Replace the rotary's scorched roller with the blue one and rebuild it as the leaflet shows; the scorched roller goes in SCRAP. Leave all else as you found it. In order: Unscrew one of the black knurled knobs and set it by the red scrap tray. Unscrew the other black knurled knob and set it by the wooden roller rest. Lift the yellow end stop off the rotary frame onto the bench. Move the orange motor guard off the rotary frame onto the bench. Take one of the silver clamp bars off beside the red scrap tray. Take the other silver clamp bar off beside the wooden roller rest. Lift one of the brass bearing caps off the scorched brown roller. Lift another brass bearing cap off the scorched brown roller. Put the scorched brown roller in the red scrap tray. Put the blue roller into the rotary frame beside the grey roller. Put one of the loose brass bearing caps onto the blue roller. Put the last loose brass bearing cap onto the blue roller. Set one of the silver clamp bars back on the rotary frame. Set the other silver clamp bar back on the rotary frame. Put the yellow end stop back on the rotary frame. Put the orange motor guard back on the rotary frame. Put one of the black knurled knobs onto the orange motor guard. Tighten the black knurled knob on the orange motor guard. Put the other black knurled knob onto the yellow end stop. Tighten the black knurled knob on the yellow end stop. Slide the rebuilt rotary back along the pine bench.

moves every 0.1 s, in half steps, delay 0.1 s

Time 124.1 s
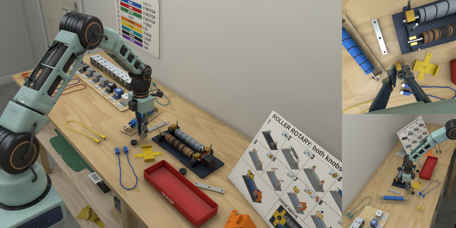C534 R473712524500600501566501425017e441584467

hold
hold
R500510500
R500520500
R500520500
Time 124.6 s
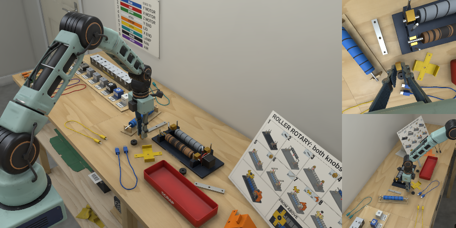C534 R473713524500600501566501425017e441584468

R500512500
R499506497
hold
R500500500
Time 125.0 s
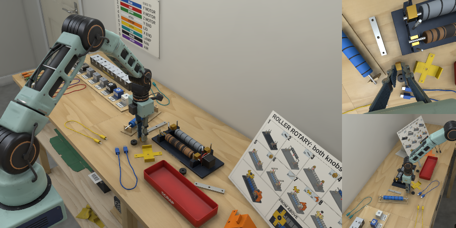C534 R473716524500600501566501425017e441586469

hold
hold
R500502500
R500504500
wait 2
R500502500500500500512
hold
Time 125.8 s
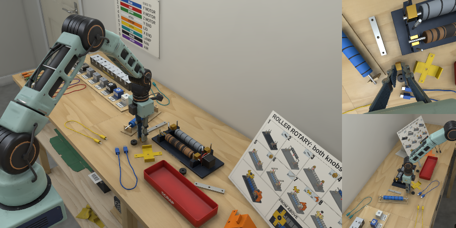C534 R473716524500600501566501425017e441586469

hold
hold
R500498500
hold
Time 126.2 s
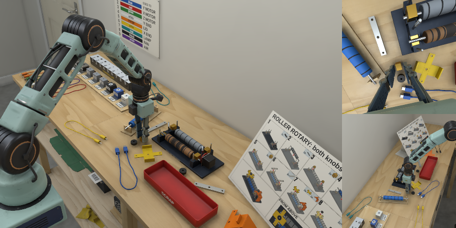C534 R473717524500600501566501425029e441586469

hold
hold
R500484500
R504464498500500500496
R519442486
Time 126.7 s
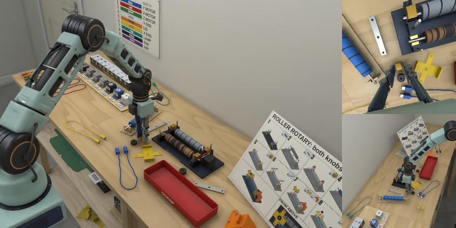C534 R473716524500600501566501425029e441585468

R538432473
R560440456
R576456443
R582470438
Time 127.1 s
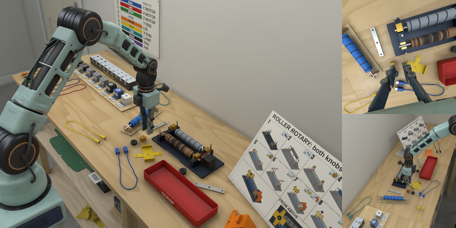C534 R481702518500600501566501425025e442578461

R586474436
R588476437
R588476437
R587478438
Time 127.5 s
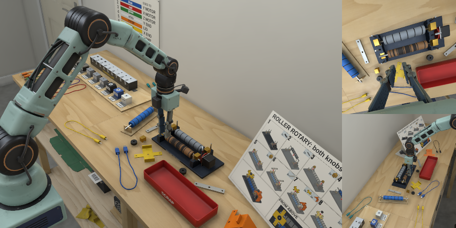C534 R497697506500600501566501425025e450576452

R585480437
R585486437
R581496439498500499500
R560518456
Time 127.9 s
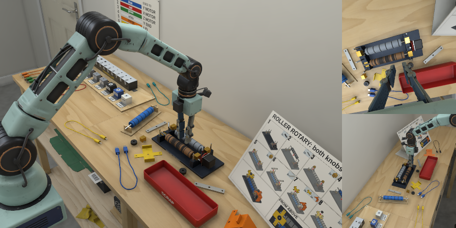C534 R516692493499600501566501425025e458578445

R533536477
R513534492
R504522498
R500510500
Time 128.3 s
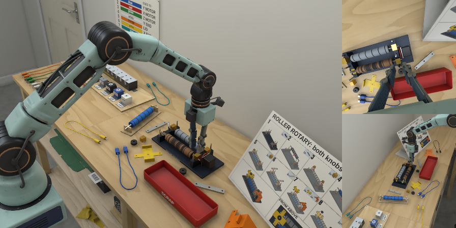C534 R527697485499600500566501425025e464583444

hold
hold
hold
hold
R499520502
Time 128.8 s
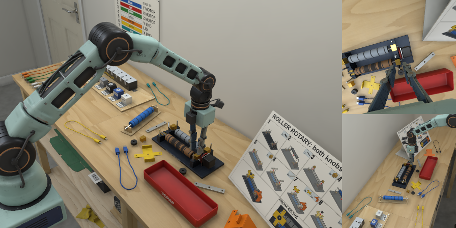C534 R527698485500600500566500425025e464583444

R499538502
R500540500
R500528500
R500514500
